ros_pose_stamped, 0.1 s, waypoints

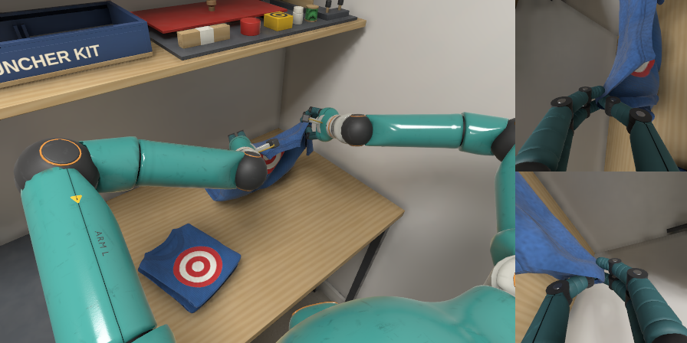R 701 -219 260, 91 6 -42, 42 -32 85, 0, tips 0 -8 145, 12 1 147, -12 0 146. L 621 6 266, 89 -18 -41, -44 -25 -86, 0, tips 0 3 145, 12 -3 146, -12 -5 147. Base. Camera -14 177 738, 72 -25 -65, -30 -95 3
right_pose: {position: {x: 0.7005, y: -0.2186, z: 0.2597}, orientation: {x: 0.675, y: 0.504, z: 0.452, w: 0.293}}
right_gripper: {position: 0.0000}
right_thumb: {thumb_x: 0.0000, thumb_y: -0.0076, thumb_z: 0.1454}
right_index: {index_x: 0.0115, index_y: 0.0009, index_z: 0.1465}
right_middle: {middle_x: -0.0115, middle_y: 0.0001, middle_z: 0.1459}
left_pose: {position: {x: 0.6205, y: 0.0055, z: 0.2658}, orientation: {x: -0.634, y: 0.550, z: -0.474, w: 0.266}}
left_gripper: {position: 0.0000}
left_thumb: {thumb_x: 0.0000, thumb_y: 0.0031, thumb_z: 0.1452}
left_index: {index_x: 0.0115, index_y: -0.0029, index_z: 0.1456}
left_middle: {middle_x: -0.0115, middle_y: -0.0052, middle_z: 0.1468}
base: {forward: 0.0000, left: 0.0000, turn_left: 0.000}

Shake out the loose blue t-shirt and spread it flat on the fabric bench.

right_pose: {position: {x: 0.6533, y: -0.2352, z: 0.2097}, orientation: {x: 0.684, y: 0.552, z: 0.409, w: 0.247}}
right_gripper: {position: 0.0001}
right_thumb: {thumb_x: 0.0000, thumb_y: 0.0231, thumb_z: 0.1248}
right_index: {index_x: 0.0115, index_y: -0.0241, index_z: 0.1309}
right_middle: {middle_x: -0.0115, middle_y: -0.0235, middle_z: 0.1312}
left_pose: {position: {x: 0.5734, y: -0.0110, z: 0.2158}, orientation: {x: -0.644, y: 0.570, z: -0.446, w: 0.248}}
left_thumb: {thumb_x: 0.0000, thumb_y: -0.0276, thumb_z: 0.1234}
left_index: {index_x: 0.0115, index_y: 0.0192, index_z: 0.1327}
left_middle: {middle_x: -0.0115, middle_y: 0.0192, middle_z: 0.1329}
